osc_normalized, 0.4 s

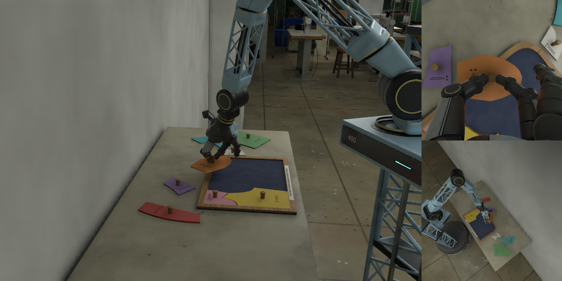R 445 -489 89, 8 -43 -90, -92 -39 11, 11, tips 0 -18 176, 30 95 176, 0 17 178, -30 96 176. Camera 941 917 681, -31 -89 -34, -95 32 1

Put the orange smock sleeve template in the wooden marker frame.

[-0.050, 0.203, -0.008, 0.005, 0.010, -0.443, 1.00, 0.000, 0.000, 0.000, 0.000, 0.000, 0.000, 0.000, 0.000, 0.000, 0.000, 0.000, 0.000]
